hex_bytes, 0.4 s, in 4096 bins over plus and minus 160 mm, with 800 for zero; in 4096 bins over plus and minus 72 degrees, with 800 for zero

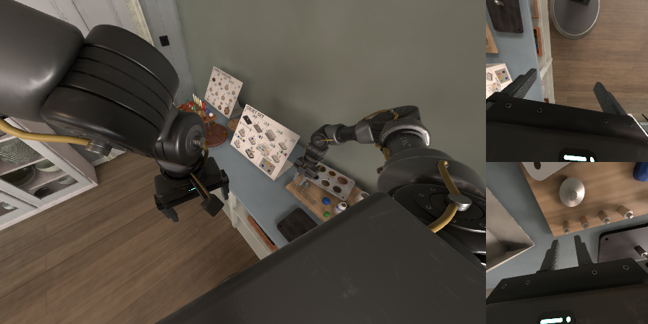R 292 725 486, -18 97 -14, 59 -1 -81, 29. L -98 354 170, 0 100 0, -89 0 -45, 110. Base. Camera 815, 0 76 65, 100 0 0

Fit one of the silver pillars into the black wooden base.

80F7FD8398098007FEBD0800800800800800800000800800800
